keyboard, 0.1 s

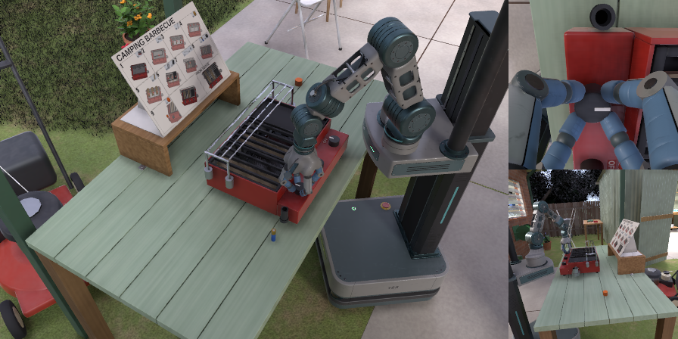R 132 1049 942, 0 100 0, -26 0 97, 30, tips 0 -25 156, 24 0 157, 0 24 157, -25 0 157. Base. Camera 1167, -1 72 69, 100 1 0

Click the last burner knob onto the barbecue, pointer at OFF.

> x15
